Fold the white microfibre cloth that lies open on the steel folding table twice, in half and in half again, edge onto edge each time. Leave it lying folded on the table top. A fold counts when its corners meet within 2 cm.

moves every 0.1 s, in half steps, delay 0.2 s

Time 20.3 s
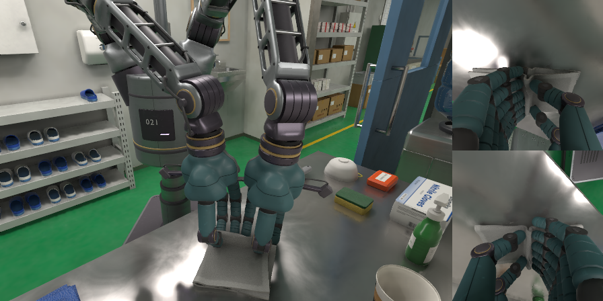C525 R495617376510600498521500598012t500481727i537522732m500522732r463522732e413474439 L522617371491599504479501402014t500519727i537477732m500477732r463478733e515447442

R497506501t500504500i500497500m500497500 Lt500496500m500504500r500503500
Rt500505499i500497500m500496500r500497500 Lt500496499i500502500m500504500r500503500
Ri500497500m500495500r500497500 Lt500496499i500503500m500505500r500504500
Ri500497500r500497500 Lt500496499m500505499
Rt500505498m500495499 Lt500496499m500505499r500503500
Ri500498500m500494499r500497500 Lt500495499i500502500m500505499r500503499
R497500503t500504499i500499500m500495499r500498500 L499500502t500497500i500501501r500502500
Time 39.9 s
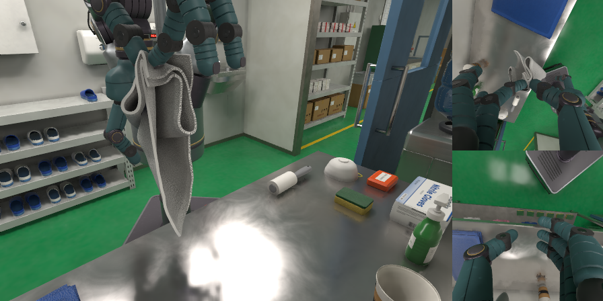C525 R448573407500600500570500571049t500460732i537538734m500537734r463537734e389413467 L472507352500600500411500546005t500519731i537376732m500486733r463376732e498413461

hold
hold
hold
hold
hold
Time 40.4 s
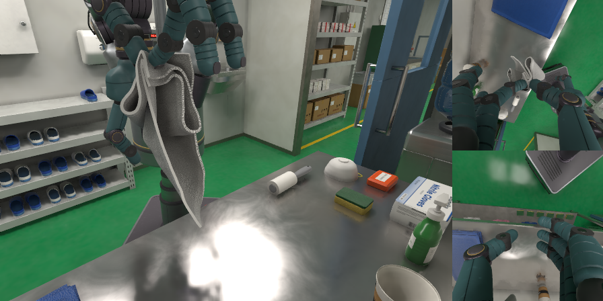C525 R448573407500600500570500571049t500460732i537538734m500537734r463537734e389413467 L472507352500600500411500546005t500519731i537376732m500486733r463376732e498413461

hold
hold
hold
hold
hold
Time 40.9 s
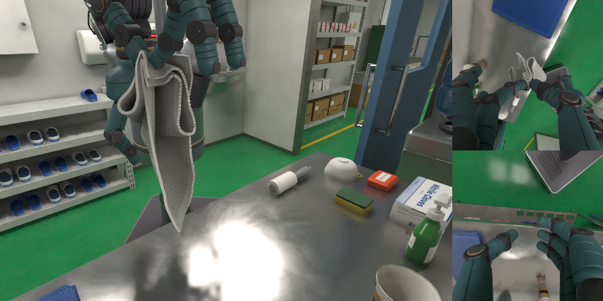C525 R448573407500600500570500571049t500460732i537538734m500537734r463537734e389413467 L472507352500600500411500546005t500519731i537376732m500486733r463376732e498413461

hold
hold
hold
hold
hold
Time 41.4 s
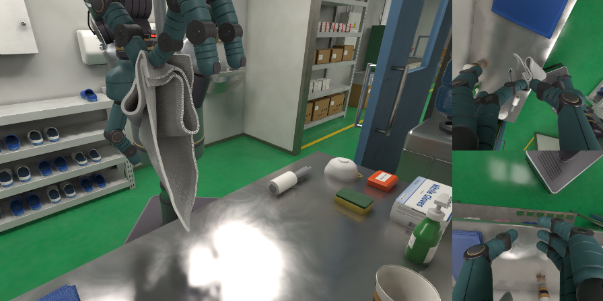C525 R448573407500600500570500571049t500460732i537538734m500537734r463537734e389413467 L472507352500600500411500546005t500519731i537376732m500486733r463376732e498413461

hold
hold
hold
hold
hold
